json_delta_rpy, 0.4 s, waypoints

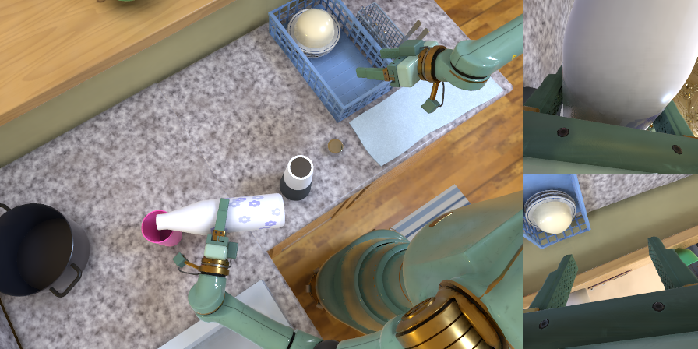R 501 -43 326, 70 29 -65, -18 95 24, 79. L 438 394 173, 75 -66 -1, -3 -5 100, 79. Camera 224 428 1110, 24 -15 -96, -54 -84 0

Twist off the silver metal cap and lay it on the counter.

{"right": {"position": {"x": -0.4, "y": -0.4, "z": 0.2}}, "left": {"position": {"x": 0.4, "y": 1.0, "z": 11.1}, "rotation": {"roll": -3.7, "pitch": 1.8, "yaw": -0.2}, "grip": 0.62}}
